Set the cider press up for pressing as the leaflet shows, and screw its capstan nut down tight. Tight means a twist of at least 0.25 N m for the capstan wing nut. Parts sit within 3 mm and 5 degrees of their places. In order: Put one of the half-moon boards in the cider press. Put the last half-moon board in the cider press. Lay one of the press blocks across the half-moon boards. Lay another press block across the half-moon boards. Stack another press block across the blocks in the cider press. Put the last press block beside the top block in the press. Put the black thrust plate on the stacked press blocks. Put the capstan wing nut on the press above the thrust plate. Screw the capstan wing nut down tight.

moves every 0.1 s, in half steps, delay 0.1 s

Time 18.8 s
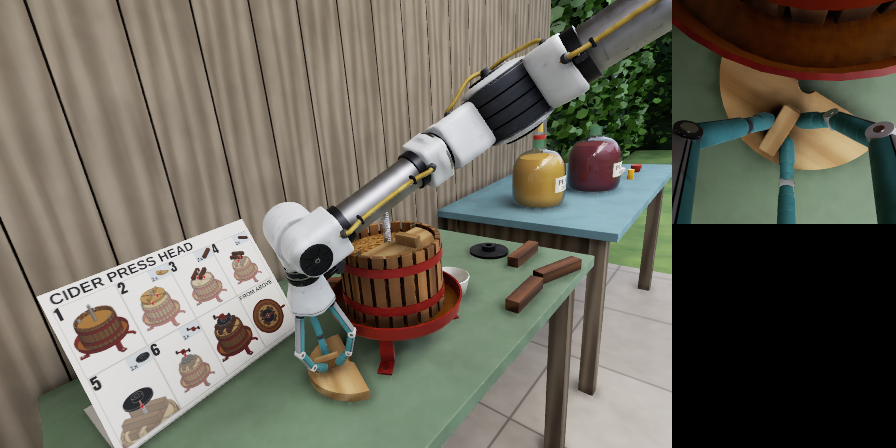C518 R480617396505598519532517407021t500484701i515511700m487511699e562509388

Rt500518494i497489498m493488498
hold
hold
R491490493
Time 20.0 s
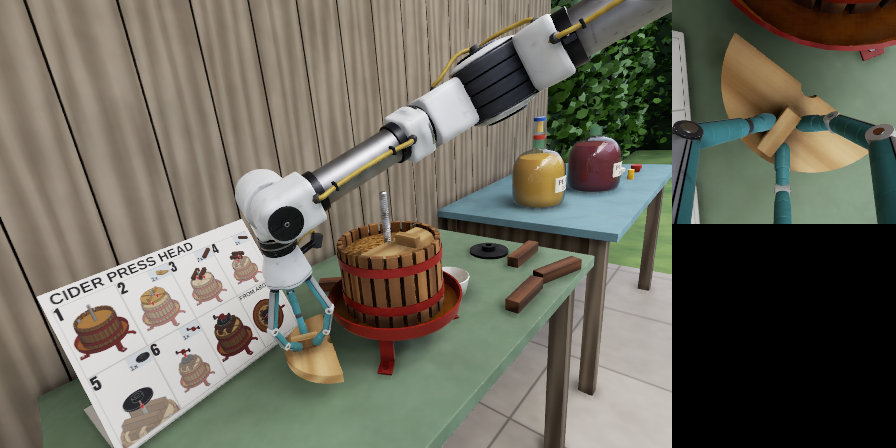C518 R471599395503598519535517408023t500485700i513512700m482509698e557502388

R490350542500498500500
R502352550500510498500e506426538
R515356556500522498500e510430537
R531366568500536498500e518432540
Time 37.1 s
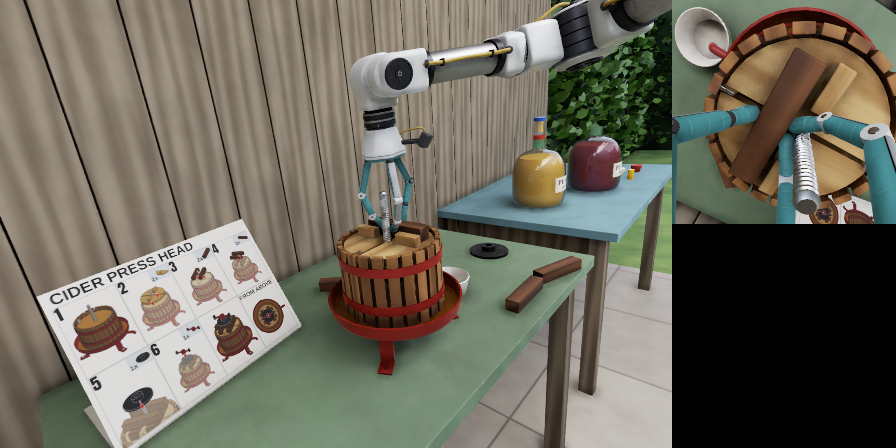C518 R520565430503600506425506434034t500461699i513508697m488509698e610487427

Rt500496500i503502501m497502500
Rt500504500i498498501m500499501
Rt500507500i497497501m501497502
Ri498498501
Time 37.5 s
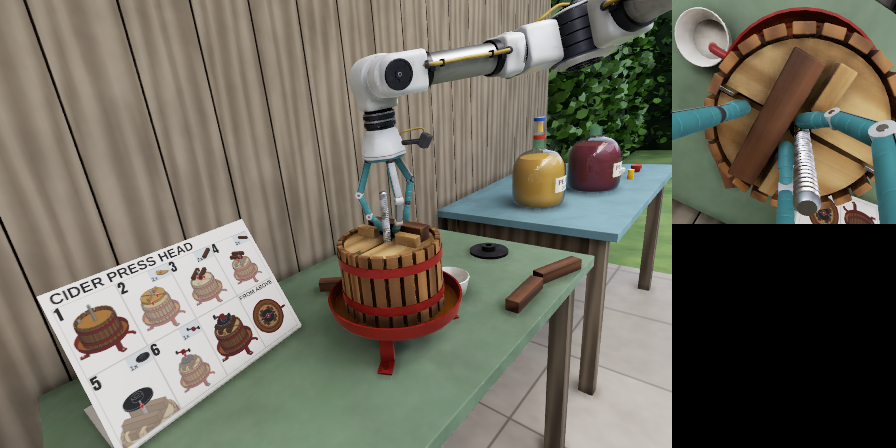C518 R520565430503600506425506434037t500460699i514509699m486510698e610487427

Ri499499501m501498501
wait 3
R501478496
R501458496
R504440497500502500500
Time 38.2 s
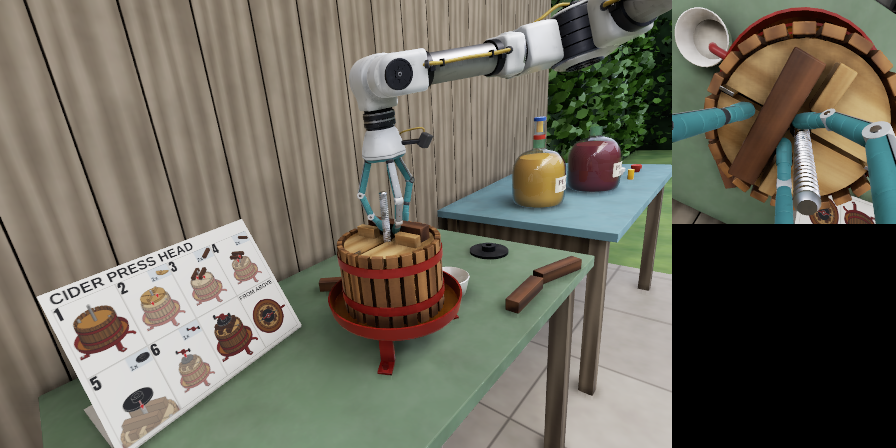C518 R520565430503600506425506434034t500462699i513508699m486508699e610487427

R514436502500508500500
R540456510500520500500
R572484521500536500500
R606514532498552500500e597484509
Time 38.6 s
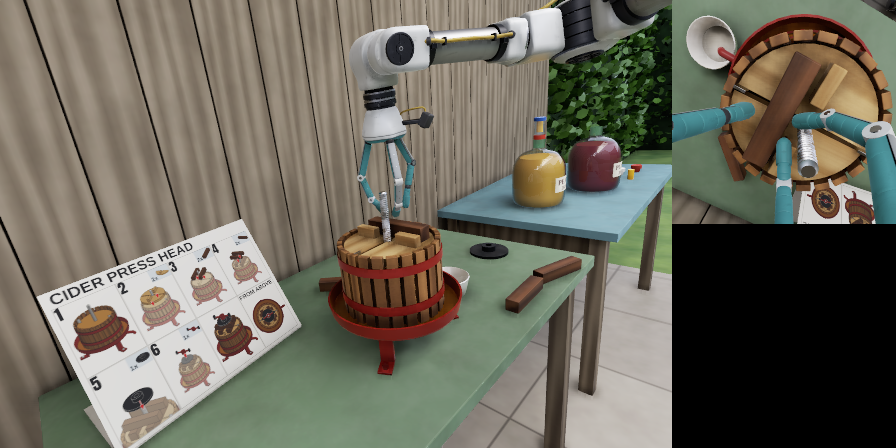C518 R523555431503600506422506438034t500462699i513508699m486508699e613483428

R630532541498562500500
R643544545498568500500
R644552544498572500500
R644556544498574500500
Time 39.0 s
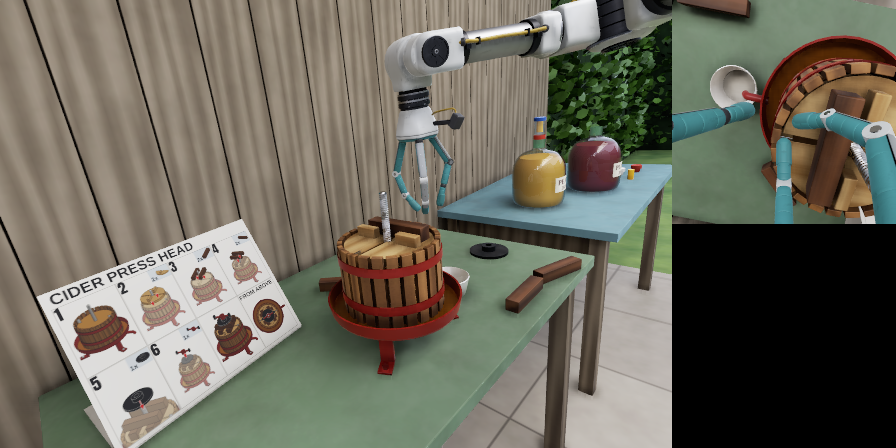C518 R545561439504600503404505472034t500462699i513508699m486508699e637480429

R644558542500574500500
R644560542500572502500
R644560542500572502500
R644560542500572502500
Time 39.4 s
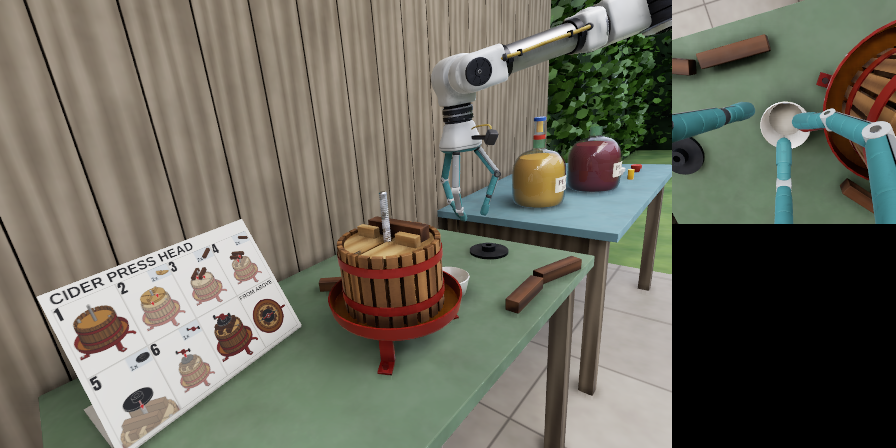C518 R570572448504600501401504515034t500462699i513508699m486508699e656474426

R642560543500572502500
R642560543500572502500
R644562544500572502500
R644560544500572502500
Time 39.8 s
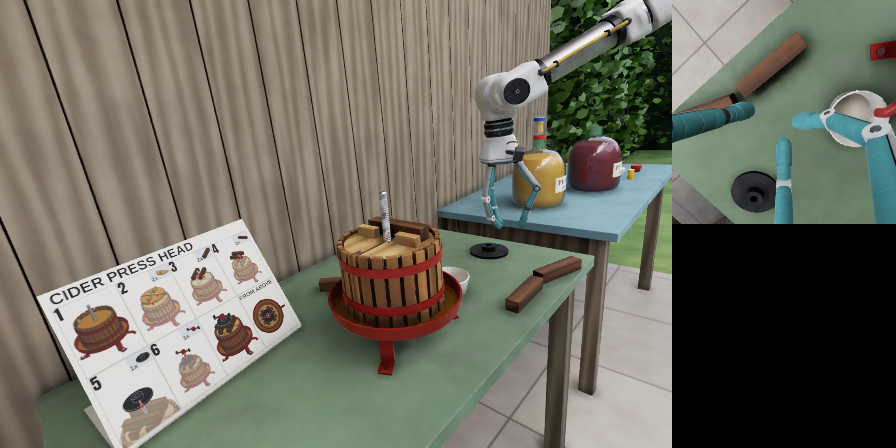C518 R591581455503600499414503550034t500462699i513508699m486508699e665468423

R642560543502572502500
R636562540502568502500
R623562536502562502500
R595558528502546500500
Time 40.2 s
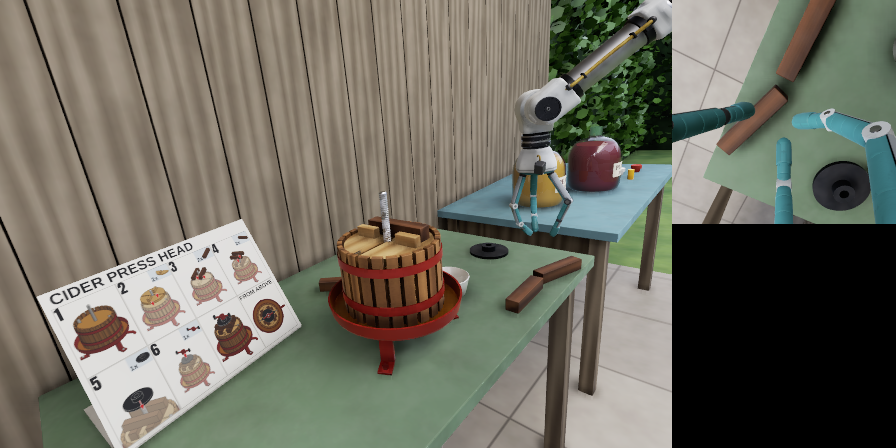C518 R617594464501600498446502584034t500462699i513508699m486508699e673462420

R563550517502530500500
R531532507500516500500
R512514502
R504502497
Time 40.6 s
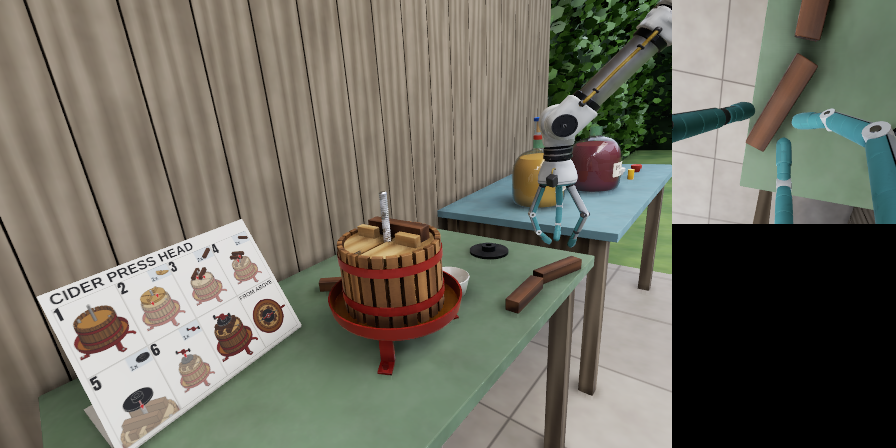C518 R627602468501600498461502592034t500462699i513508699m486508699e672463420

hold
hold
hold
R500518498t500506500i515508500m485509500
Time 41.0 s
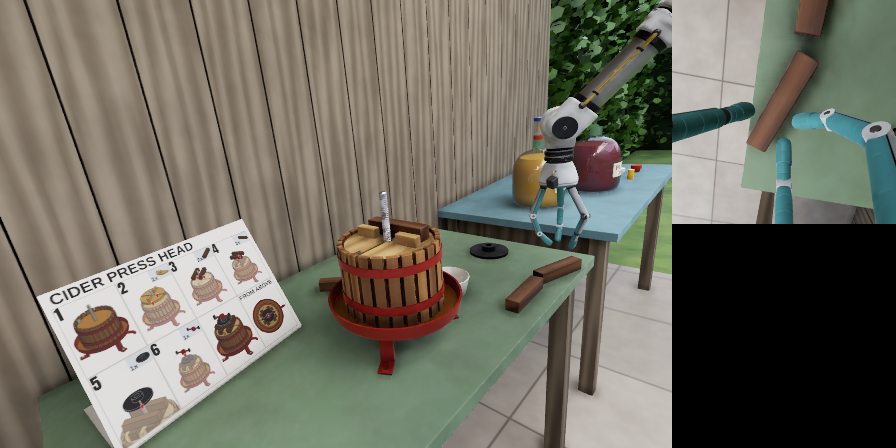C518 R628602468501600498462502593034t500462699i513508699m486508699e672463420

R498540498502498500500t500500501i520511500m480511500
R498564498t500495500i519511500m481511500
R496572499
R498566498
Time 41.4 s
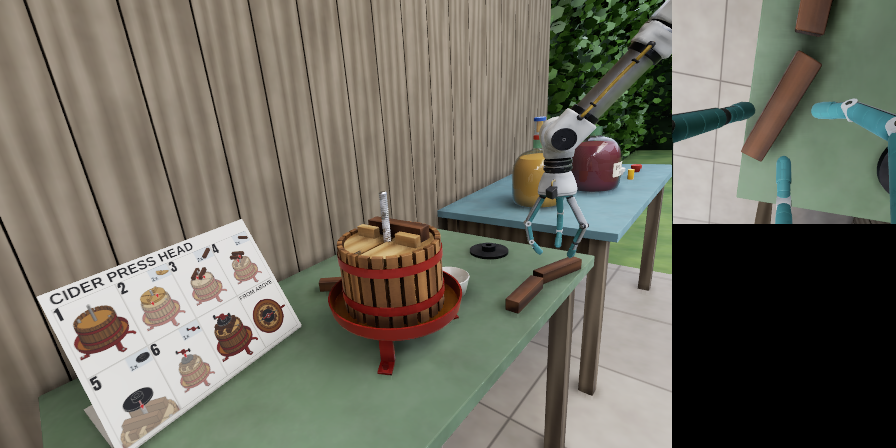C518 R627611468501600498461502592068t500459700i535520700m465520700e668469422

R500552498
R501530496
hold
hold
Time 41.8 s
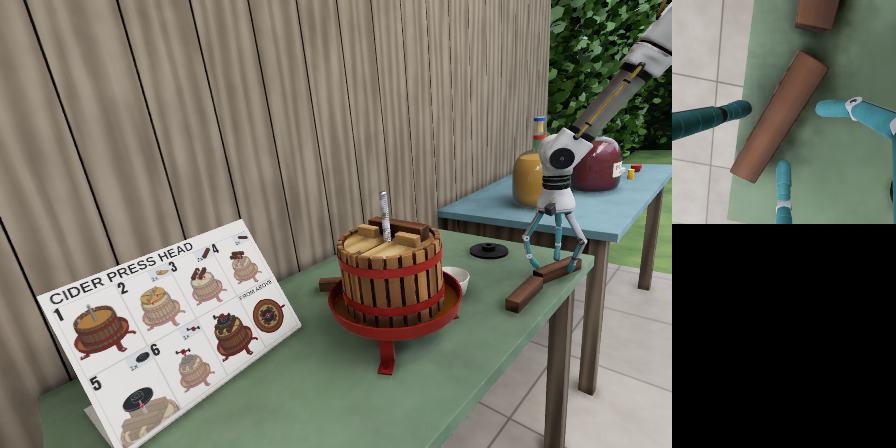C518 R627619468501600499461502592070t500458700i536521700m464520700e665474423

hold
R499498496t500513500i489494500m511494500
Ri490494501m510494501
Ri490494501m510494501
Ri490494500m510494500
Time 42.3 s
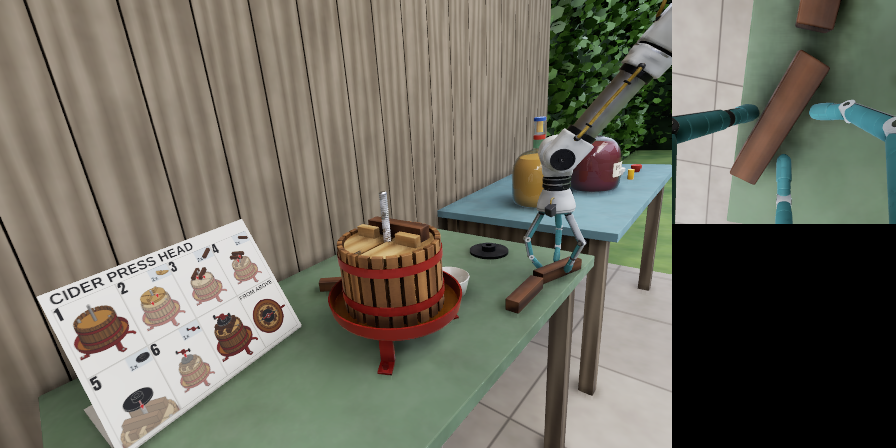C518 R627619468501600499461501592048t500470700i527515700m473515700e665474423

Ri489493500m511494500
Ri489493499m511494499
Ri488493499m511493499
Rt500503499i487492497m512492497
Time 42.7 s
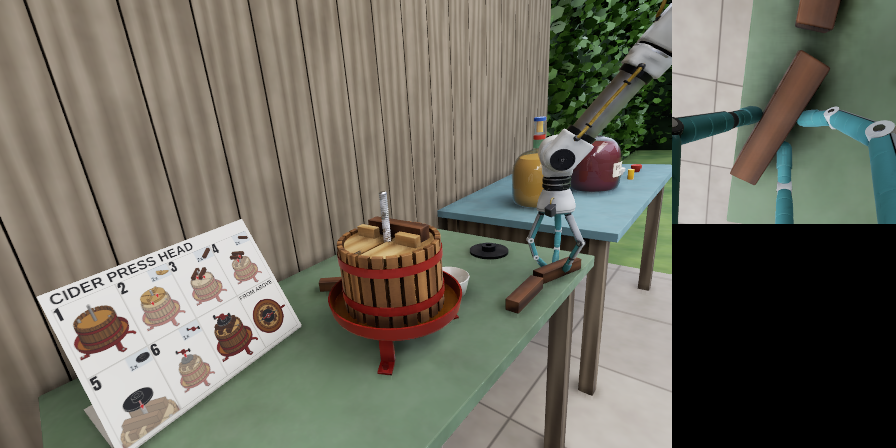C518 R627619468501600499461501592031t500469700i515509700m485510700e665474423

Rt500506499i487490496m512491497
Rt500509499i491491496m509491497
Rt500513498i497492496m503492497
Rt500516497i503493497m498493498
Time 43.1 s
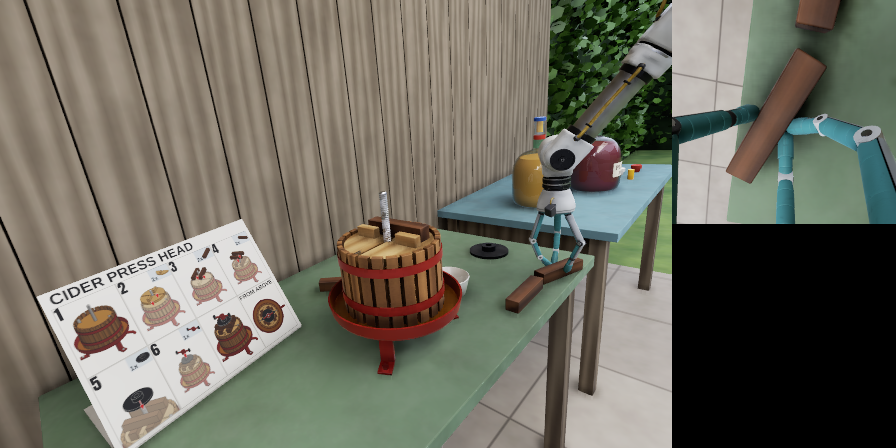C518 R627619468501600499461501592020t500467700i506505699m494505699e665474423

hold
hold
R501478496
R499456496
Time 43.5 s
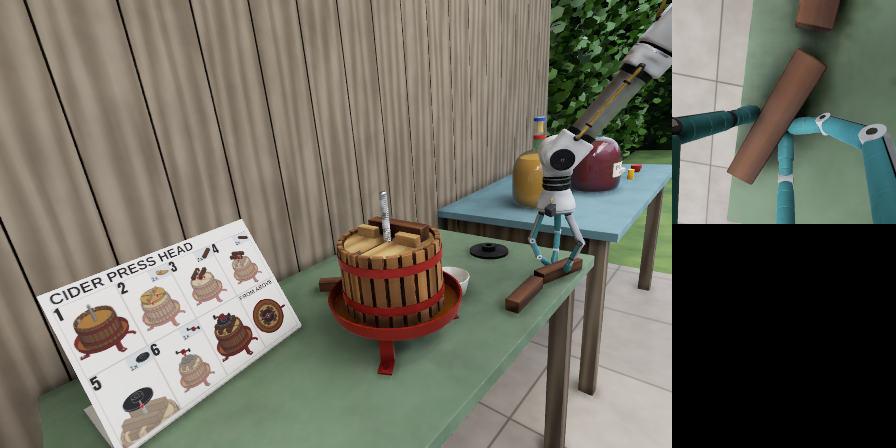C518 R627619468501600499461501592021t500468700i507506697m493506698e666474423

R493420495500502500500
R482394489500504500500
R458376480500512500500t500504499i506500503m494501502
R435372470500518500500t500506498i508500504m490501503e532456485
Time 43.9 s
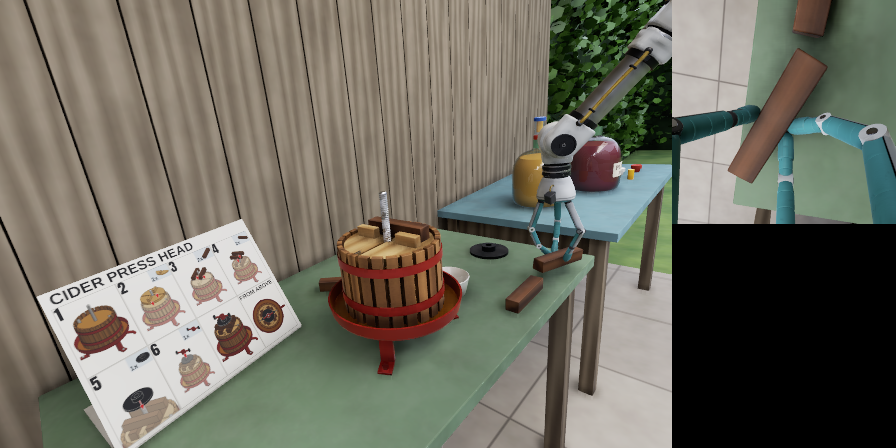C518 R625606467501600499463501593021t500468700i507506697m493506698e671465421

R411378461498524500500t500509498i509499504m487501503e522474488
R398384457498530500500t500510497i508496502m489497501
R392390454498532500500t500511497i504494499m496494499
R390392454498534500500i498491497m505490497
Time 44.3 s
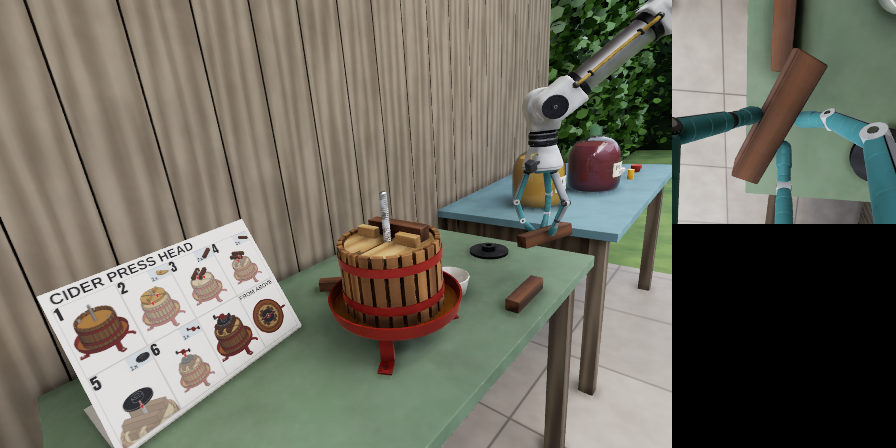C518 R610586461500600499477502597034t500471699i517510702m480510702e674461419

R390394454498534502500
R390392454498536502500
R392390456500536502500
R390390456500536500500
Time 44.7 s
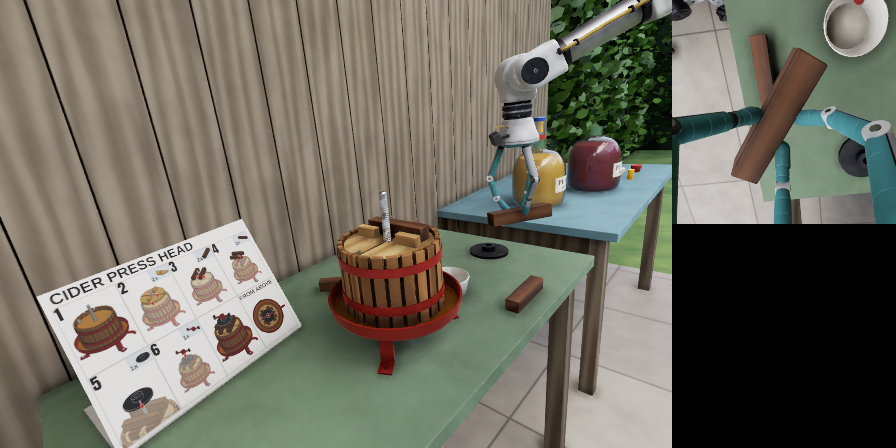C518 R594570454499600498495502600033t500470699i517508701m482509701e672461420

R390392454498536500500
R387396453498536502500
R385402449498534502500
R381408448500532502500e412528532
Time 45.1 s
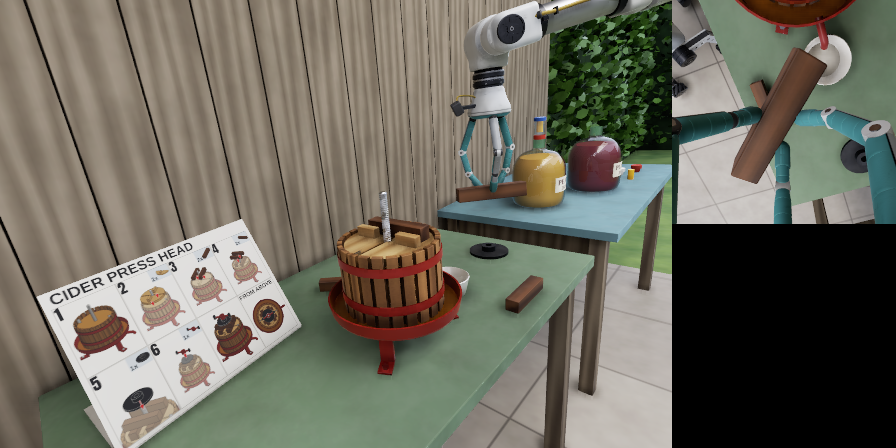C518 R573550445498600498519502598033t500470699i517508701m482509701e661468425

R374418443500530502500e397532530
R369428441500528502500e385530528
R365442438500526502500e376530523
R363454436500524502500
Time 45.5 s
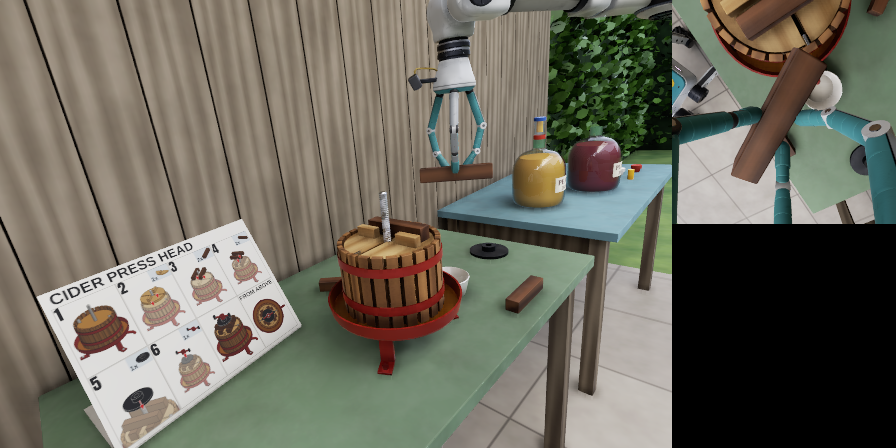C518 R554538437497600498534503594033t500470699i517508701m482509701e647472429

R358466435500524502500
R358480433500524502500
R365498438500526502500
R376518446500528502500
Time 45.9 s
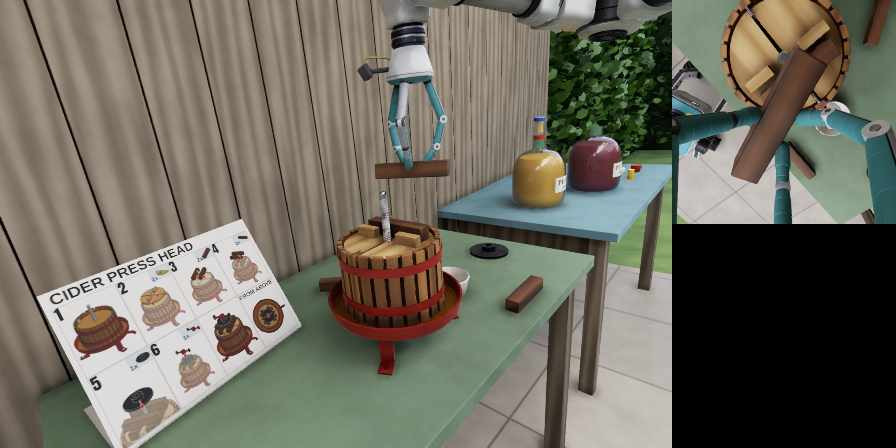C518 R527532425496600498549503587033t500470699i517508701m482509701e617478429

R403546464500530502500
R434572482501532504500
R470598501501532504500e488540490
R496610515501530504500e513540494
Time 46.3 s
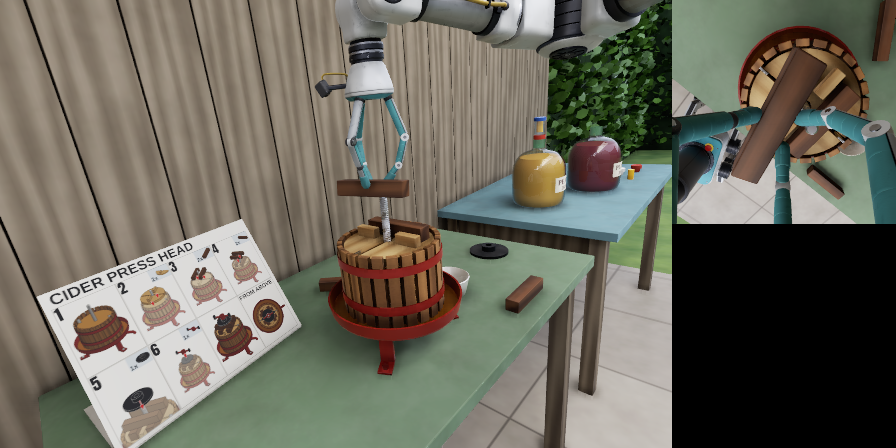C518 R512539419496600499562504579033t500470699i517508701m482509701e606482427

R509598519501524504500
R514576514500516502500
R509542507
hold
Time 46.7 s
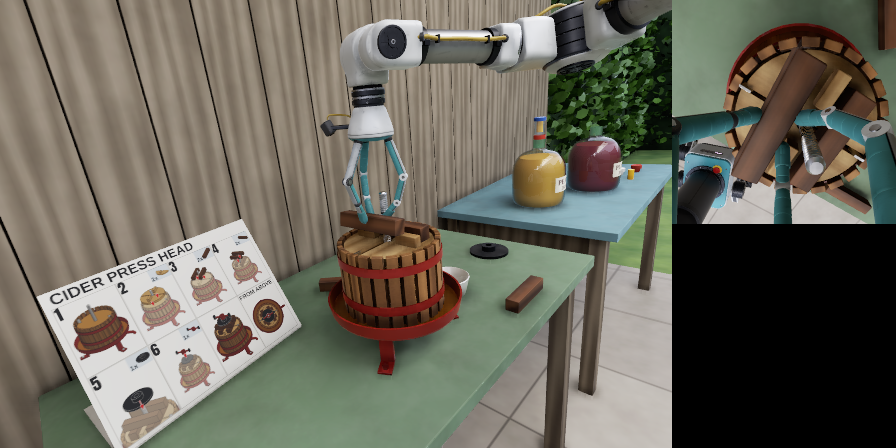C518 R512556422494600499573505569033t500470699i517508701m482509701e608488426

R502504498
hold
hold
hold
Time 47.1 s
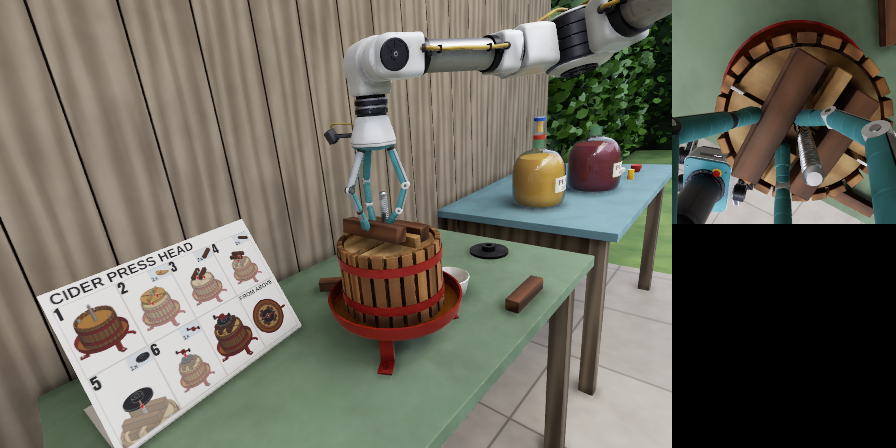C518 R512559423494600500573505568033t500470699i517508701m482509701e608489426

R501498496505504493500
R501500496511508482500
R502502498513510480500
R500504498510506484500
R502508498
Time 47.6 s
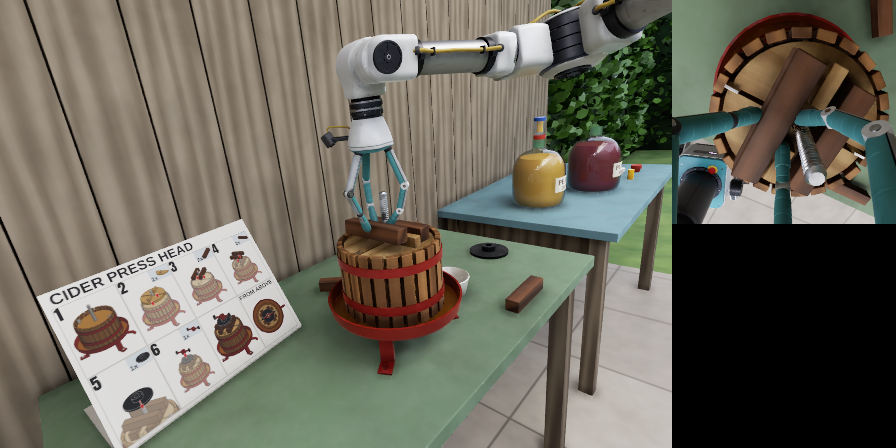C518 R513559423501600504576496565033t500470699i517508701m482509701e604490424

R504510497
R504510497
R502510498
R500510498
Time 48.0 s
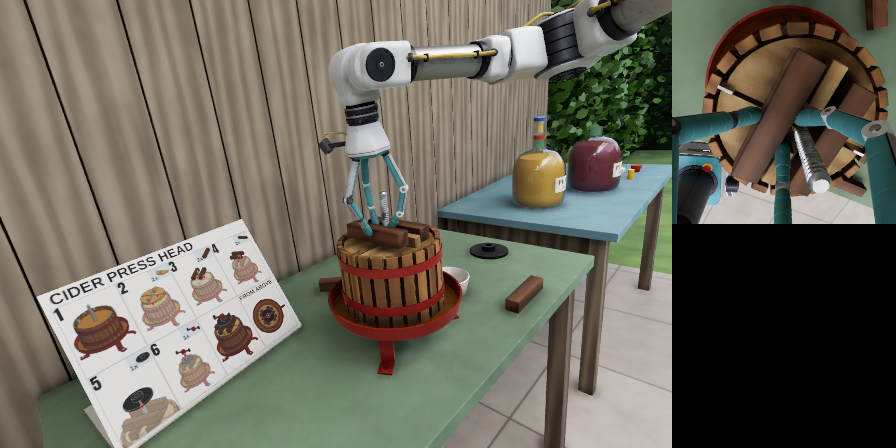C518 R513561423505600506576492564033t500470699i517508701m482509701e602490424

R499512496
hold
R501504496
hold
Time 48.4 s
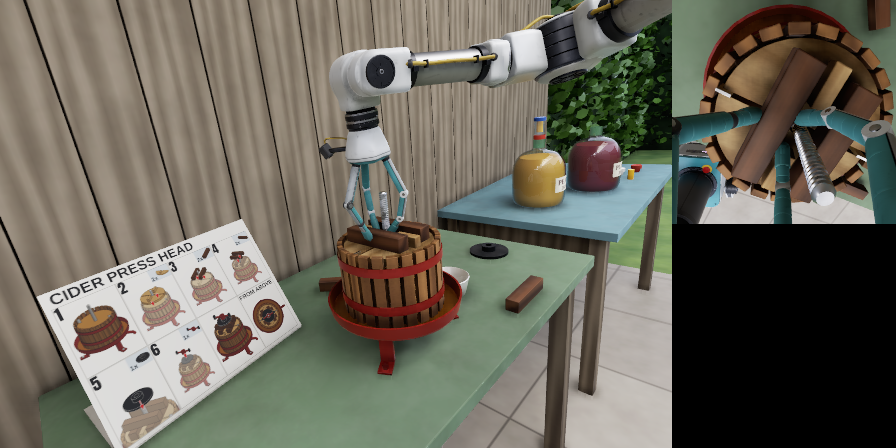C518 R513564423505600506576492564033t500470699i516508701m482509701e602491423

hold
Rt500490500i495500498m507498498
Rt500487500i492500497m511497497
Rt500487500i491501496m513497496
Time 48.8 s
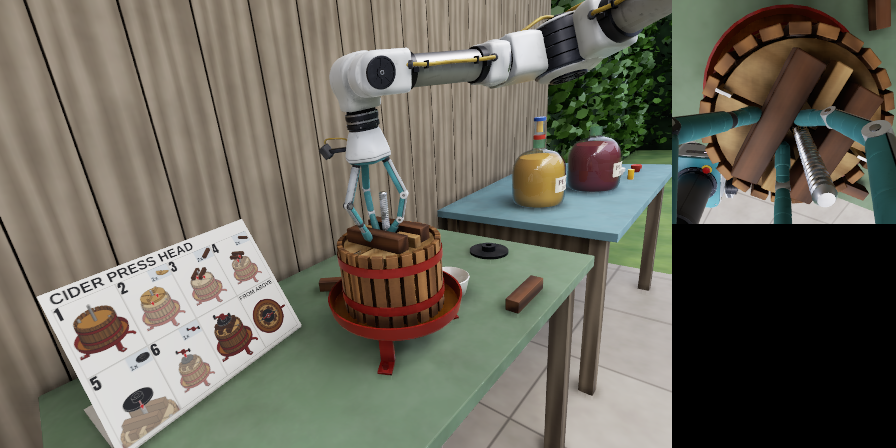C518 R513564423505600506576492564033t500468699i516507700m483508700e602492423

Rt500496500i498500499m504499499
Rt500504500i503500501m497501501
Rt500506500i505500502m493501502
Rt500505500
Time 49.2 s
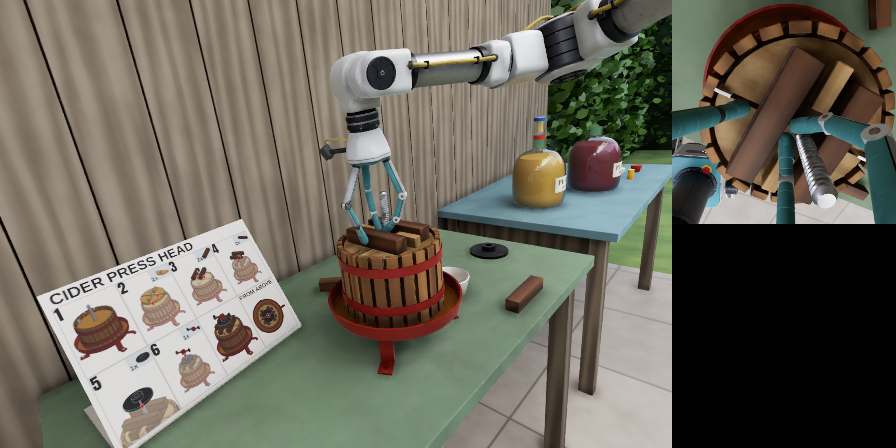C518 R513564423505600506576492564030t500460699i511508698m491507698e602492423

Rt500502500i502500501m497501501
hold
hold
R502480498t500499501
R502460498
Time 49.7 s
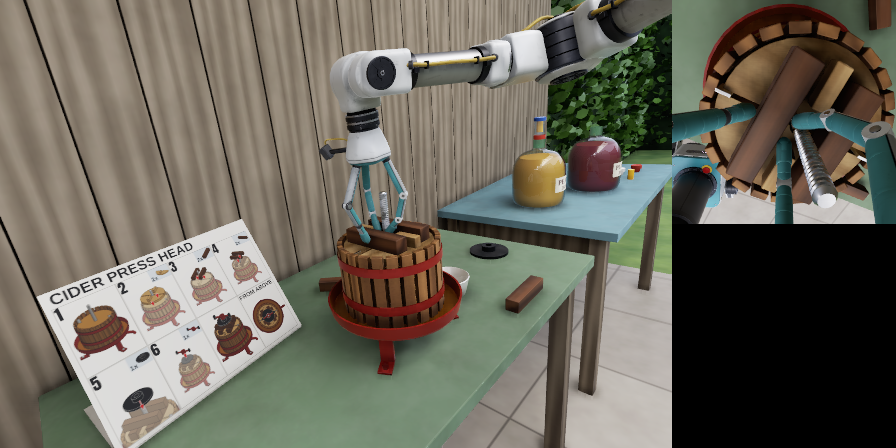C518 R513564423505600506576492564033t500463699i513508700m487508700e602492423

R499440496
R501430492500494500500e499470508
R501430478498474500500
R506434463498452500500
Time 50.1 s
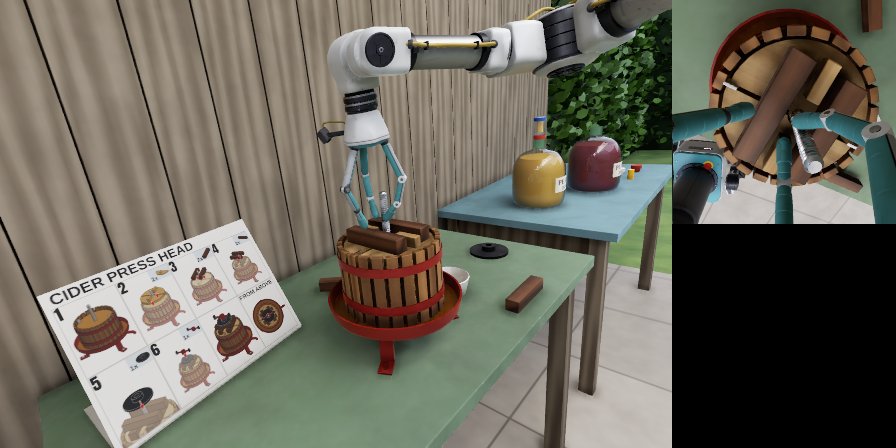C518 R513553422504600506573493568033t500462700i513508700m487508700e602487425

R523446452496434501500
R543458453496424503500
R576476468494426503500
R605492484494430501500
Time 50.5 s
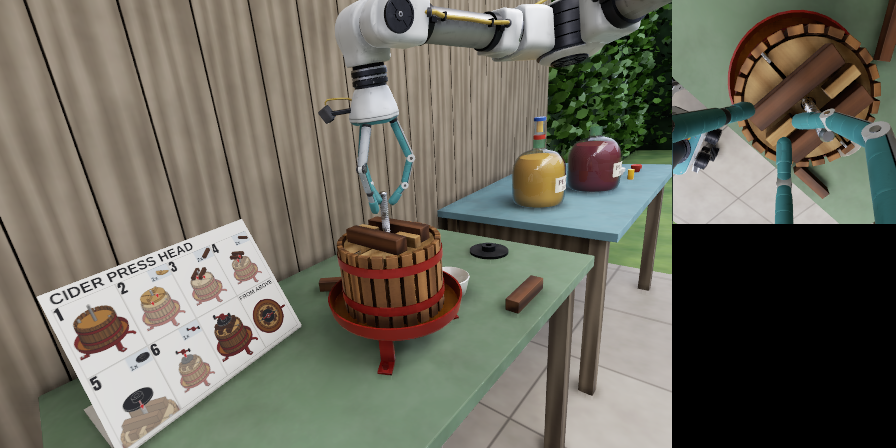C518 R519546415500600505540495591033t500462700i513508700m487508700e609484427

R628512502494438499500
R638528517494444499500e651468509
R640544527494450499500
R635558534496452499500
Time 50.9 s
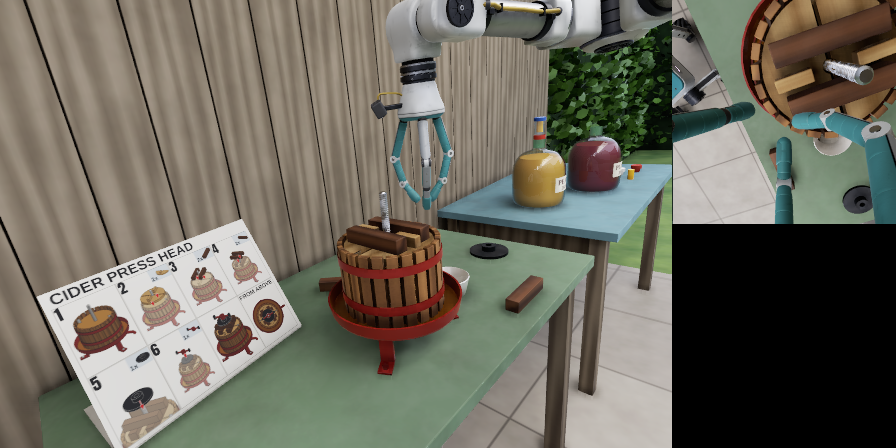C518 R538549417499600503510498599033t500462700i513508700m487508700e626481429

R625572539496454499500
R616584543496454499500
R608594546496452499500
R605600549496452499500
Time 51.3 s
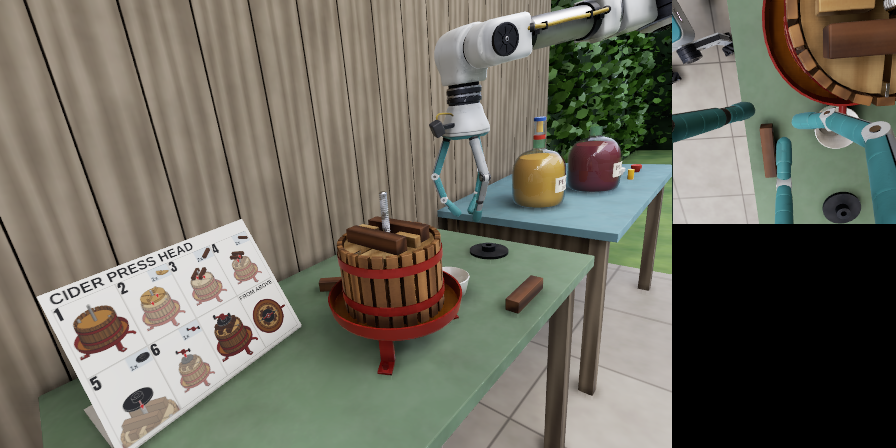C518 R561564426499600499479501598033t500462700i513508700m487508700e652475427

R603600549496452499500
R603600551498452498500
R603600549497454496500
R602600547497454496500
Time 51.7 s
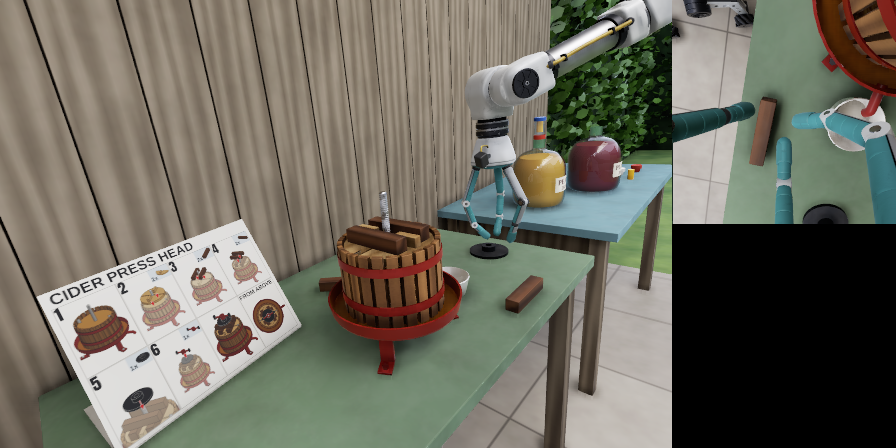C518 R579582435501600497453504588033t500462700i513508700m487508700e661472425

R594598542498460498500
R580596534500466498500
R556582524500476500500
R534566511
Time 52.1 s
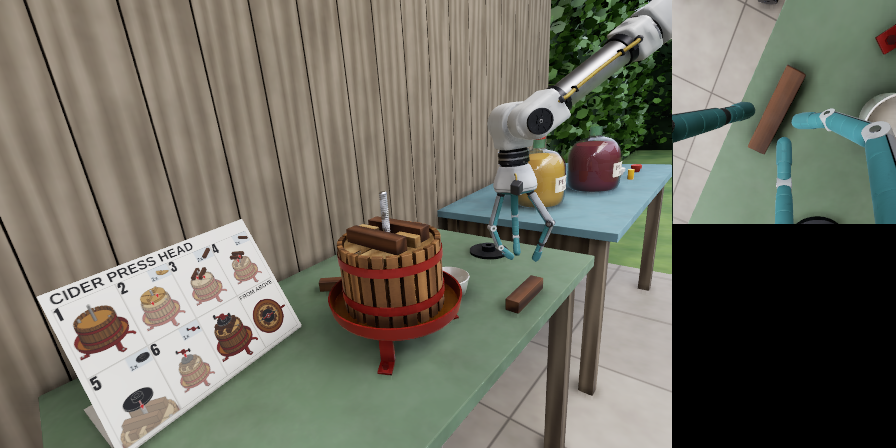C518 R593598442503600496436505576033t500462700i513508700m487508700e663473424

R515540504
R506518499502498500500
hold
hold
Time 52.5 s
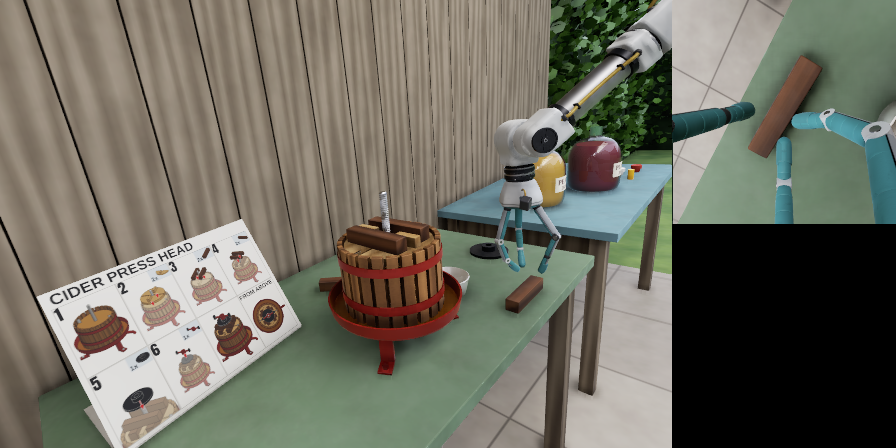C518 R595604443503600496434505575033t500462700i513508700m487508700e663475424

hold
R499518496t500506500i514508500m485508500
R499538496t500501500i519511500m480511500
R499562496t500493500i521512500m479512500
